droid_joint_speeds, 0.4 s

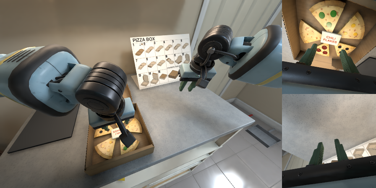R joints 133 37 -84 96 -95 92 -122, 593 -182 104, 31 1 -95, -1 100 1, 30. L joints 137 29 -90 126 89 -97 120, 422 102 61, 28 12 -95, -40 91 0, 61. Torso joints 329. Base. Head 3 39. Camera 224 4 361, 78 4 -63, 5 -100 0

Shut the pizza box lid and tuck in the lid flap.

[0.00, 0.00, 0.00, 0.00, 0.00, 0.00, 0.00, 0.73, 0.13, 0.03, 0.06, -0.16, 0.14, -0.05, -0.19, 0.44, 0.000, 0.000, 0.000, 0.000, 0.00, 0.00]
